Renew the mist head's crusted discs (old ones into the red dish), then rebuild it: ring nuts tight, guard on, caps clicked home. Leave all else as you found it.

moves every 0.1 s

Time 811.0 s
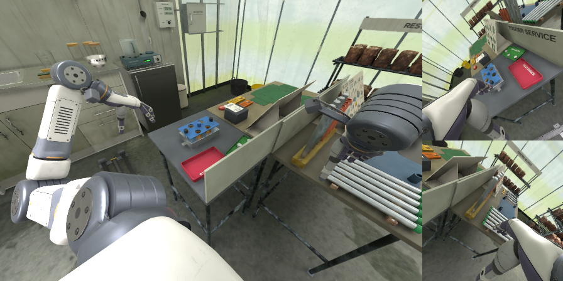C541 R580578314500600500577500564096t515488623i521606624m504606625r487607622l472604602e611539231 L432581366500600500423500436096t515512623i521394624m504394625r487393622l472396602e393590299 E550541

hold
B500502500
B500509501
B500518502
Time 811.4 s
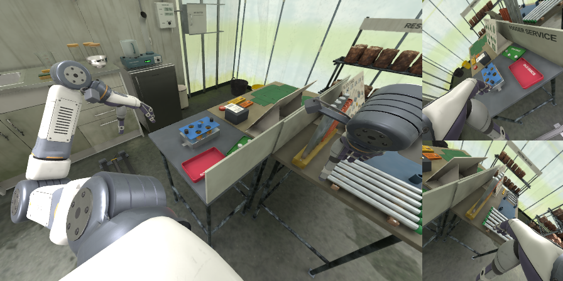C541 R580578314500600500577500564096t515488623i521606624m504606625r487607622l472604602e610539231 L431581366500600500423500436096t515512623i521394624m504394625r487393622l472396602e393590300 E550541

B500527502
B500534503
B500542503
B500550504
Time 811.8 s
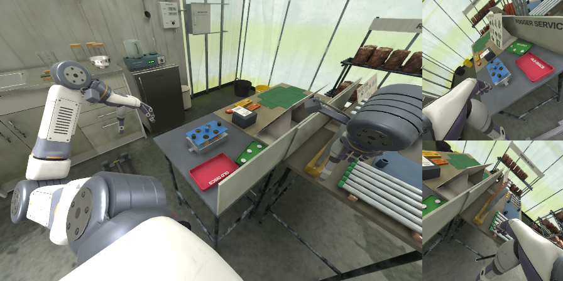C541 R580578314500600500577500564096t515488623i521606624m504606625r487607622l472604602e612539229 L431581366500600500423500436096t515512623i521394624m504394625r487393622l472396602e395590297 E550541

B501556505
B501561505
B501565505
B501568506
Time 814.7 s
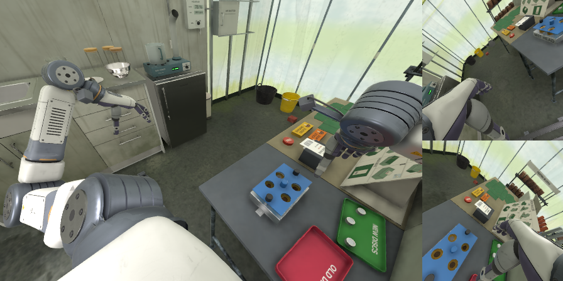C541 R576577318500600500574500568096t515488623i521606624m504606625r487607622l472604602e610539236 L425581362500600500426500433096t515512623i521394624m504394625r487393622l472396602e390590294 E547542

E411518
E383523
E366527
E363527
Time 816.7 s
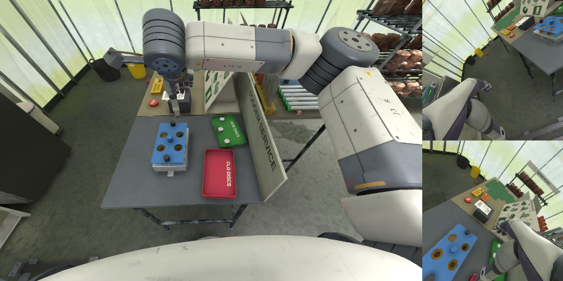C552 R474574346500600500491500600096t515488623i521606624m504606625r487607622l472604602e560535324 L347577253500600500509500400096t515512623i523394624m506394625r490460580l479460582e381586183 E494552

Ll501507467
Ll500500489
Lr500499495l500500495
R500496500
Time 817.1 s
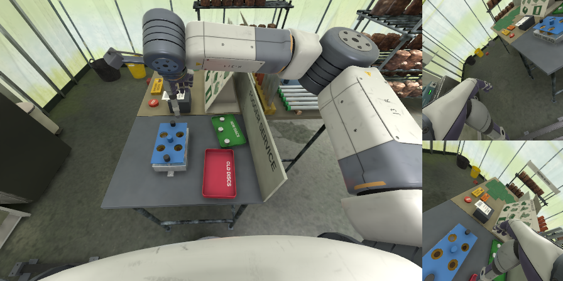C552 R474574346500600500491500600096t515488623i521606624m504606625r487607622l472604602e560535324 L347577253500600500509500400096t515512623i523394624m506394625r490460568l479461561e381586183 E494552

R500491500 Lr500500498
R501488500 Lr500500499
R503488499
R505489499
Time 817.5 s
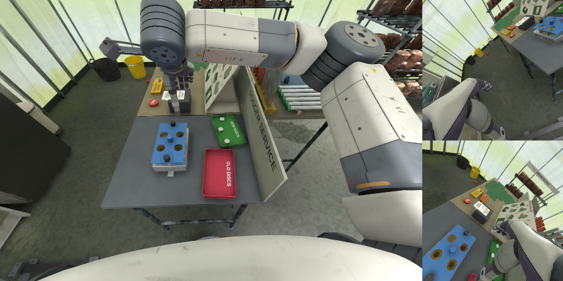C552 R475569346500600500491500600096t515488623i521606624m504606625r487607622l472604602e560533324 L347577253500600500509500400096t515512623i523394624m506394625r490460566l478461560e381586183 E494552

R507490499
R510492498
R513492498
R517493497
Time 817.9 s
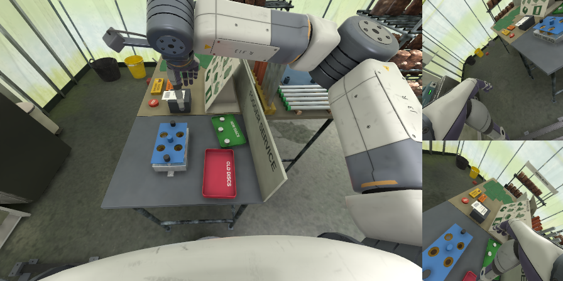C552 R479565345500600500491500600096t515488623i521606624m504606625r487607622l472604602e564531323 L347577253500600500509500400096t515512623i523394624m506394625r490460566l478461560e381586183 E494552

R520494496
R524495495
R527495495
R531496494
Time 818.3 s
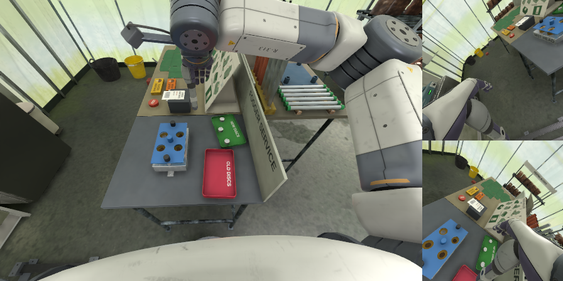C552 R489563343500600500491500600096t515488623i521606624m504606625r487607622l472604602e573531322 L347577253500600500509500400096t515512623i523394624m506394625r490460566l478461560e381586183 E494552

R534496494
R538497493
R540497493
R543498492
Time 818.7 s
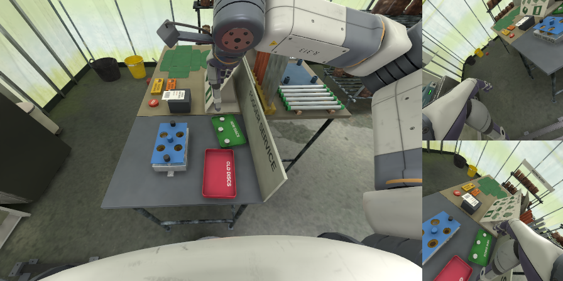C552 R503562340500600500491500600096t515488623i521606624m504606625r487607622l472604602e587532317 L347577253500600500509500400096t515512623i523394624m506394625r490460566l478461560e381586183 E494552

R546498491
R548498491
R549498490
R550499490
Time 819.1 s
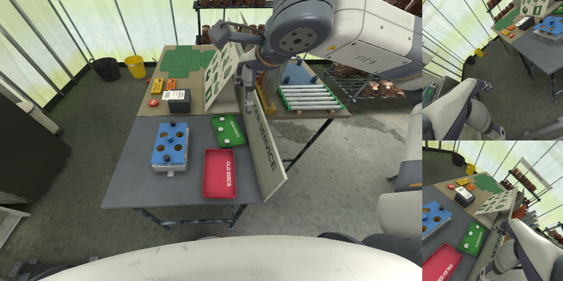C552 R524561336500600500491500600096t515488623i521606624m504606625r487607622l472604602e605535307 L347577253500600500509500400096t515512623i523394624m506394625r490460566l478461560e381586183 E494552

R551499490
R552499491
R551499490
R549500490
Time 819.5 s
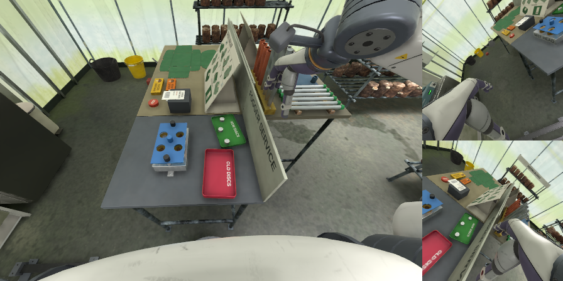C552 R545561331500600500491500600096t515488623i521606624m504606625r487607622l472604602e623540291 L347577253500600500509500400096t515512623i523394624m506394625r490460566l478461560e381586183 E494552

R547500491
R545500492
R542500492
R538500493
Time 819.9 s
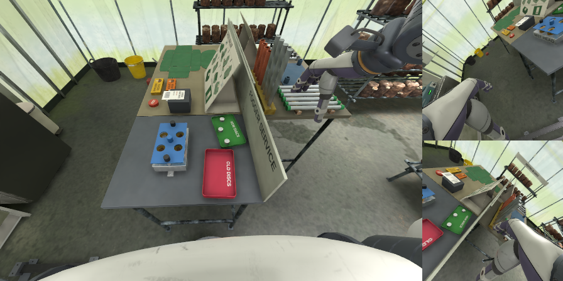C552 R561561328500600500491500600096t515488623i521606624m504606625r487607622l472604602e634545271 L347577253500600500509500400096t515512623i523394624m506394625r490460566l478461560e381586183 E494552

R534500494
R529500495
R524500495
R517500497
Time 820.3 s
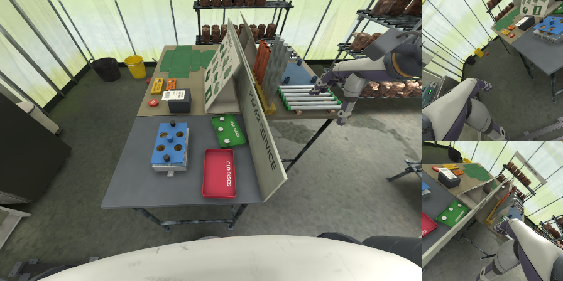C552 R575561325500600500491500600096t515488623i521606624m504606625r487607622l472604602e638547257 L347577253500600500509500400096t515512623i523394624m506394625r490460566l478461560e381586183 E494552

R511500498
R505500499
R502500500
hold
hold
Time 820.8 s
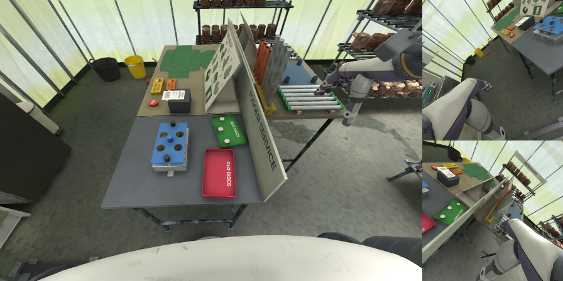C552 R577561325500600500491500600096t515488623i521606624m504606625r487607622l472604602e639548254 L347577253500600500509500400096t515512623i523394624m506394625r490460566l478461560e381586183 E494552

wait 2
L500502502500500499500
L501504504
L501507507501500498500e500506505
L502509510502501497500e500509507
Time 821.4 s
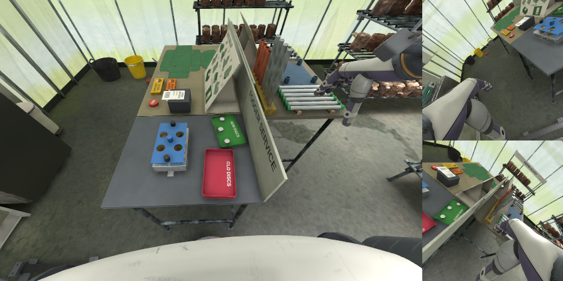C552 R577561325500600500491500600096t515488623i521606624m504606625r487607622l472604602e639548254 L348579254501600500509500400096t515512623i523394624m506394625r490460566l478461560e381587184 E494552

L502512514502501495500e499510509
L503514517502501495500e499510510
L505516520503501494500e500512512
L507517522503502494500e500514513
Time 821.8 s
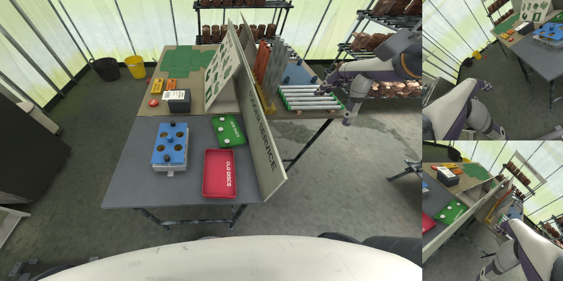C552 R577561325500600500491500600096t515488623i521606624m504606625r487607622l472604602e639548254 L349583260507600503508502400096t515512623i523394624m506394625r490460566l478461560e381592188 E494552

R500500500 L508518526503502493500e499515516
L510519530503503493500e499515518
L512520534503503492500e499515521
L515520536503504492500e500516523
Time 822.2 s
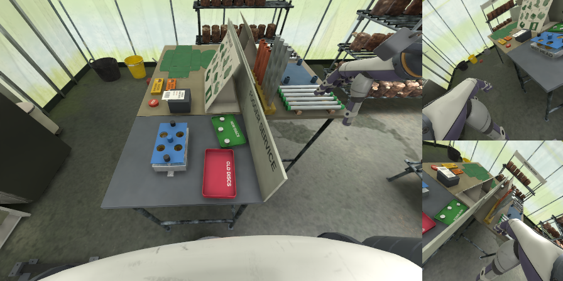C552 R577561325500600500491500600096t515488623i521606624m504606625r487607622l472604602e639548254 L354592273519598506504506400096t515512623i523394624m506394625r490460566l478461560e381598195 E494552

L518519540503504491500e500517525
L521518543504505491500e500516527
L525517546504505492500e500516529
L529515548503506492500e500515532
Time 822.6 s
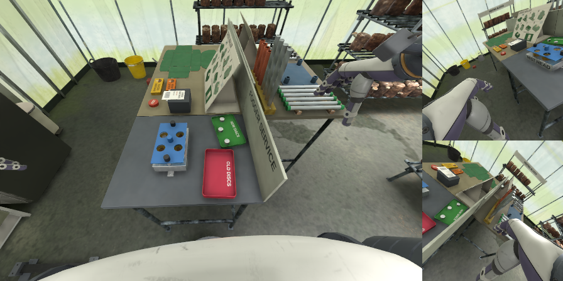C552 R577561325500600500491500600096t515488623i521606624m504606625r487607622l472604602e639548254 L362598287530595509499509400096t515512623i523394624m506394625r490460566l478461560e380604206 E494552

L532512549503507492500e500513535
L535510550503507493500e501511537
L539508551503508494500e501510538
L543504551502508495500e501507539
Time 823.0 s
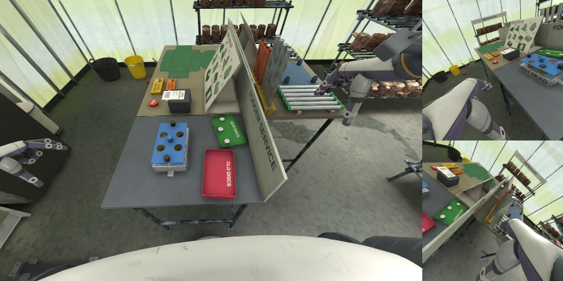C552 R577561325500600500491500600096t515488623i521606624m504606625r487607622l472604602e639548254 L378604310542590508489514402096t515512623i523394624m506394625r490460566l478461560e380608221 E494552

L546501550502509495500e501504540
L549499549502509496500e501502541
L551497546502509497500
L552495543502509499500
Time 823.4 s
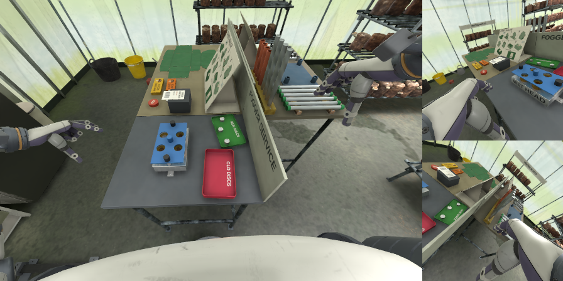C552 R577561325500600500491500600096t515488623i521606624m504606625r487607622l472604602e639548254 L395604327547588504478516404096t515512623i523394624m506394625r490460566l478461560e381609238 E494552

L553493540502510500500e502493541
L553493537502510501500e501490539
L553492533502509502500e501487538
L551492529501508503500e502486537
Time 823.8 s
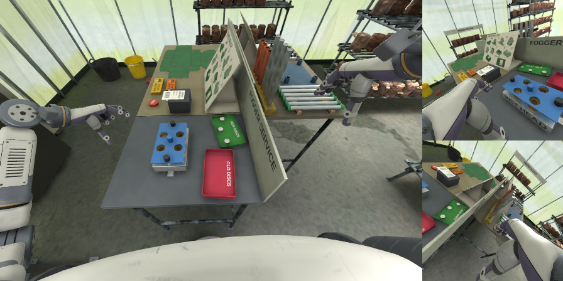C552 R577561325500600500491500600096t515488623i521606624m504606625r487607622l472604602e639548254 L417601343547588499465517408096t515512623i523394624m506394625r490460566l478461560e381605254 E494552

L549492526501508505500e502483536
L547493522502508506500e502481534
L544495519502507506500e502480531
L540496516502506506500e501478528
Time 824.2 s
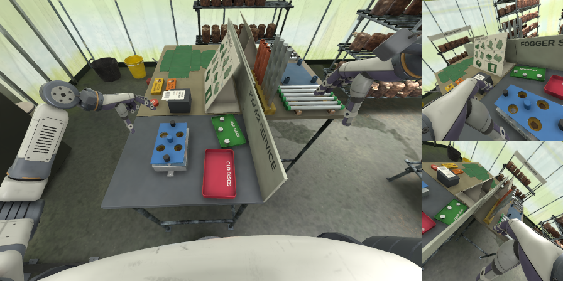C552 R577561325500600500491500600096t515488623i521606624m504606625r487607622l472604602e638548254 L438598353538592495452515414096t515512623i523394624m506394625r490460566l478461560e382597269 E494552

L536497514502505507500e502477527
L531498512502505508500e502476525
L527500511502504509500e501476522
L523501509502504509500e501475520
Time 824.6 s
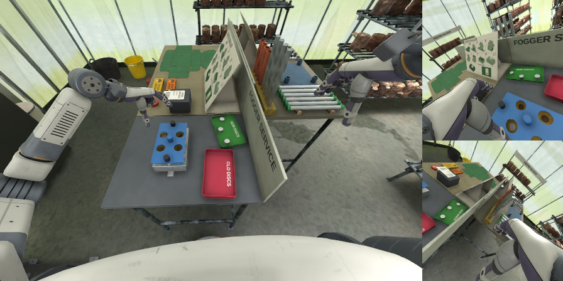C552 R577561325500600500491500600096t515488623i521606624m504606625r487607622l472604602e639548254 L451598359527596495444511418096t515512623i523394624m506394625r490460566l478461560e383588279 E494552

L519502508502503508500e501476517
L515502507502502508500e501477515
L512502507502502508500e501478513
L509503506502502507500e501478512
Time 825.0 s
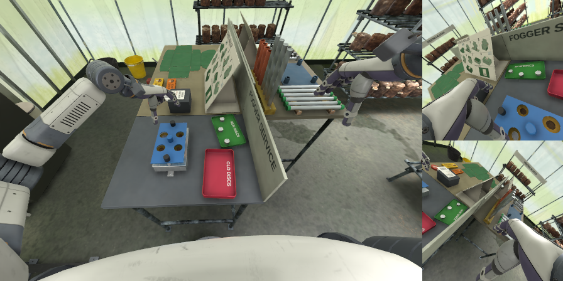C552 R577561325500600500491500600096t515488623i521606624m504606625r487607622l472604602e639548254 L457599362515599496440506420096t515512623i523394624m506394625r490460566l478461560e384578286 E494552

L506503506501501507500e501480510
L504503505501500507500e501482508
L503502505502500506500e501484507
L501502504502500505500e500485505
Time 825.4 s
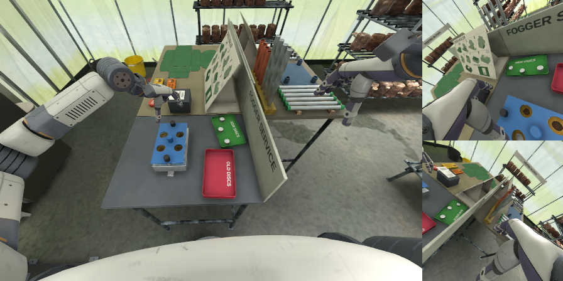C552 R577561325500600500491500600096t515488623i521606624m504606625r487607622l472604602e639548254 L459600364506600498439502421096t515512623i523394624m506394625r490460566l478461560e384571289 E494552

L500502503501500504500e500488504
L500501503501500503500e500489503
L500501502501500503500
L499500502
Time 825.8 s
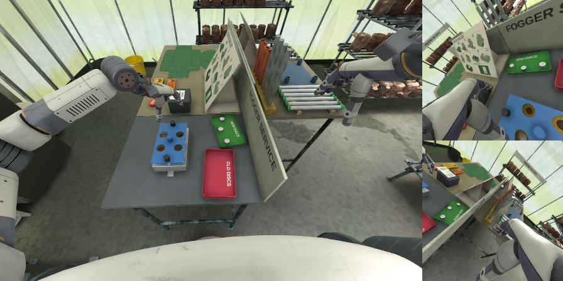C552 R577561325500600500491500600096t515488623i521606624m504606625r487607622l472604602e639548254 L459600365501600500439500421096t515512623i523394624m506394625r490460566l478461560e384566291 E494552

hold
hold
hold
L500502500t500491501i500513501m500509500
L500506500t500488501i500515501m500512500
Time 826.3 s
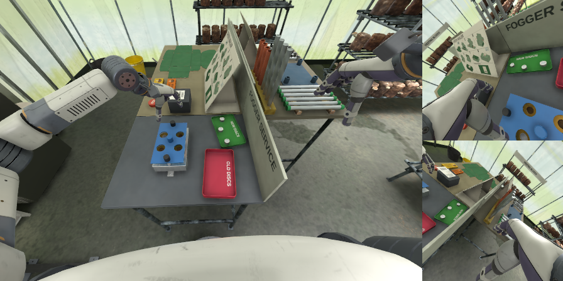C552 R577561325500600500491500600096t515488623i521606624m504606625r487607622l472604602e639548254 L459601366500600500439500421096t515510624i523398625m506396625r490460566l478461560e385566291 E494552

L500516500t500487501i501513500m500512500
L500523500t500488500i501511500m500512500
L500523500t500487500i500512500m500512500
L500517500t500488500i500512500m500512500
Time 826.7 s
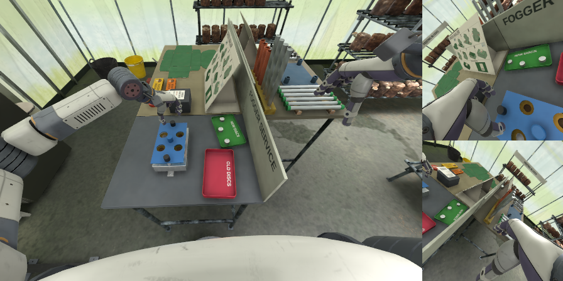C552 R577561325500600500491500600096t515488623i521606624m504606625r487607622l472604602e639548254 L459609366500600500439500421060t515491624i524418625m506414625r490460566l478461560e385570290 E494552

L500509500t500488500i500512500m500512500
Lt500489500i500505500m500512500
L500500500t500492500i500505500m500505500
Lt500498500m500505500
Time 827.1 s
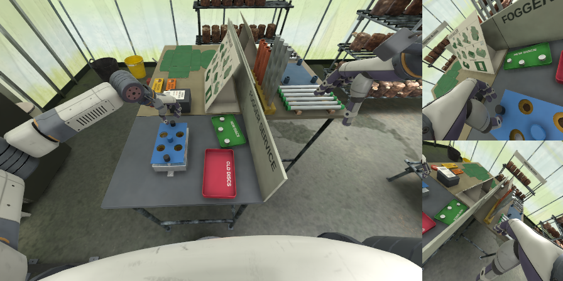C552 R577561325500600500491500600096t515488623i521606624m504606625r487607622l472604602e639548254 L459611366500600500439500421038t515479624i524427625m506426625r490460566l478461560e385571290 E494552

Lt500501500i500501500m500501500
Lt501489498i499506499m500507498r500500499l501499499
L500503499t500495500i500505500m500505500r499500500l501500500
L500508498t500496500r500500501
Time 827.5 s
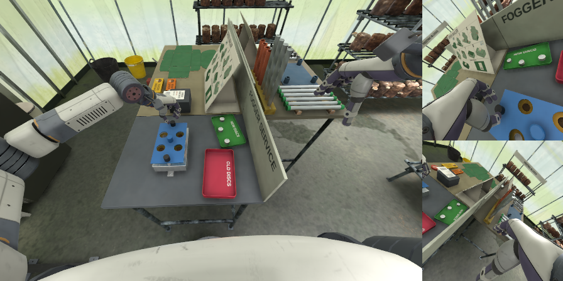C552 R577561325500600500491500600096t515488623i521606624m504606625r487607622l472604602e639548254 L459611365500600500439500421027t516474624i523432625m506432625r490460566l479461559e385571290 E494552

L499512498t499499501i500503501m500503501r500500501
L499513499t500497500i500505500m500505500
L500511500t500496500i500506500m500505500
L501506500t500495500i500506500m500505500
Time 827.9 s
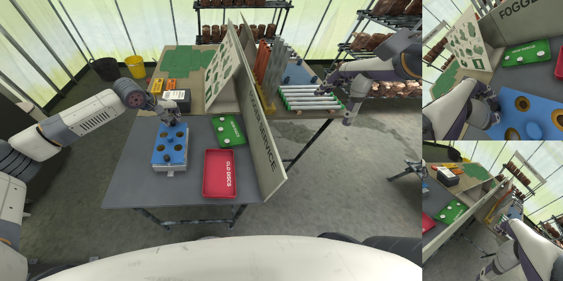C552 R577561325500600500491500600096t515488623i521606624m504606625r487607622l472604602e639548254 L459616365500600500439500421019t515471624i524438626m506437625r490460566l479461560e385573289 E494552

Li500506500m500505500
L500501500t499500500i500502500m500501500
Lt501487496i499507497m500506497r500500498l500500499
Lt503473489i498513494m500512493r500500497l500500497
Lt505465484i497517493m499516492
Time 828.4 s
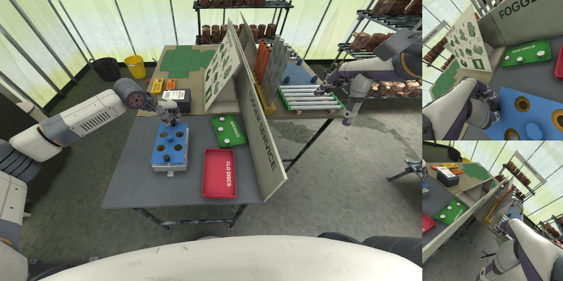C552 R577561325500600500491500600096t515488623i521606624m504606625r487607622l472604602e639548254 L459616365500600500439500421014t515469624i524441625m506439625r490460565l479461559e385573289 E494552

Lr500500497l501500497
Li496517493m499517492r500500497l501499497
Lr500500497
Lr500500497l500500498
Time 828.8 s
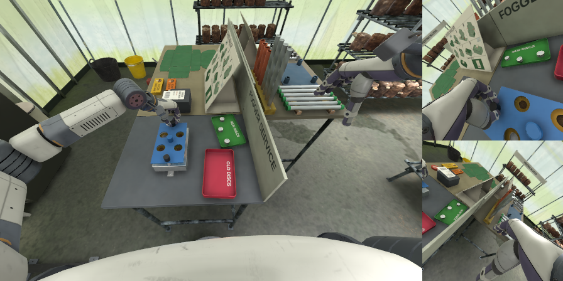C552 R577561325500600500491500600096t515488623i521606624m504606625r487607622l472604602e639548254 L459616365500600500439500421012t515467624i524441625m505439625r490460561l479460555e385573289 E494552

Lr500500497l500500498
hold
L500499500
L500498500t504470487i497516494m501515493r500499498l500499498
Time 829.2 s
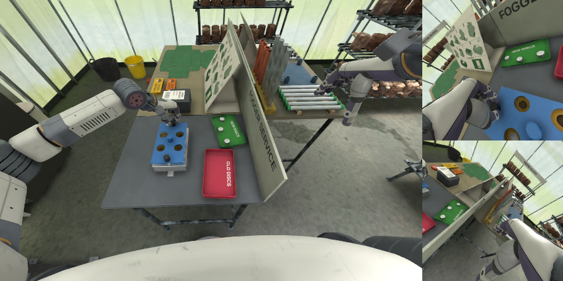C552 R577561325500600500491500600096t515488623i521606624m504606625r487607622l472604602e639548254 L459616365500600500439500421012t515467624i524441625m505440625r490460558l479460553e385573289 E494552

L500496500t503477491i498512495m501511495
L500495500e499494501
L500493500t503473489i496514495m499513494r499499499l500499499
L500492499t503470487i496516494m499515493
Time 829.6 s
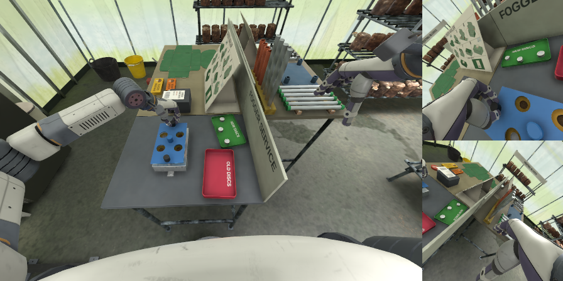C552 R577561325500600500491500600096t515488623i521606624m504606625r487607622l472604602e639548254 L459616365500600500439500421013t516468624i524441625m506439625r490459557l478459551e384572288 E494552

L501490500t503467485i496518493m499517492r499498499
L500490499i497518492
L500496499
L500498500
